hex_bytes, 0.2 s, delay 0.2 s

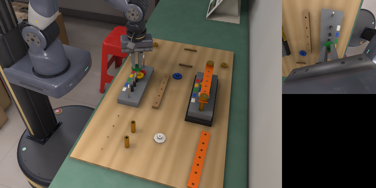R -14 595 770, 0 100 -1, -99 0 -11, 13. Base. Camera 1521, 0 70 72, 100 0 0

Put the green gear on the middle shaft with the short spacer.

7FD802873800800800FFF800800800
